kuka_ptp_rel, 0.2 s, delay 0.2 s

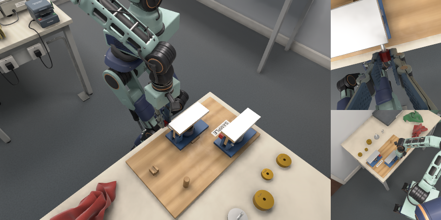R joints -74 -54 -109 125 -67 55 24, 286 -302 76, 3 0 -100, -31 -95 -1, 18. Torso joints 363. Camera 535 -726 777, -30 53 -79, 87 50 0

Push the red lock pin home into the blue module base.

PTP_REL {A1 -0.68, A2 -0.26, A3 -0.19, A4 -0.74, A5 0.09, A6 0.24, A7 -0.05}
GRIP(0.0)
